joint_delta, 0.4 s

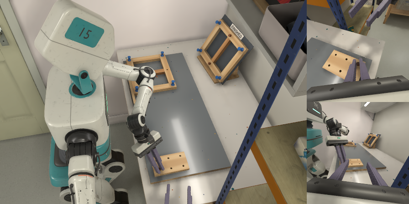R joints -3 91 -29 91 -2 70 -119, 389 -323 128, 25 95 -21, 97 -25 0, 70. L joints 68 0 -89 111 -138 78 54, 338 -186 51, 31 -47 -82, -83 -55 0, 13. Torso joints 320. Base. Camera 213 -773 1230, 10 63 -77, 99 -16 0

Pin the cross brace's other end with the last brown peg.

R500501500501500500500500 L511498514507515514499487 B500500500
